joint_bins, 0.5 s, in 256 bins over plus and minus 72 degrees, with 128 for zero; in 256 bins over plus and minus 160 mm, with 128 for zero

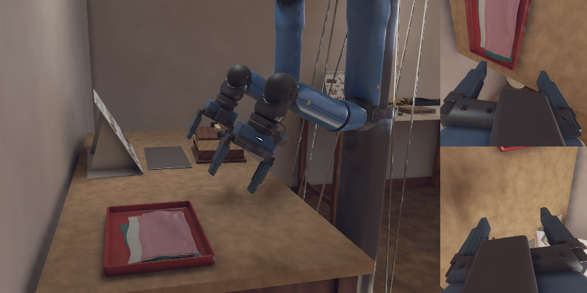R joints -37 -8 119 -18 -89 -52, 421 -42 165, 47 -3 -88, 88 -6 47, 94. L joints 21 -10 121 11 -86 -113, 451 312 164, 47 -3 -88, -88 6 -47, 94. Torso joints 801. Base. Camera 745 1163 460, -29 -93 -24, -96 29 1

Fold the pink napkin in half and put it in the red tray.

136 123 135 133 125 120 255 127 129 131 126 121 130 254 128 128 128 128
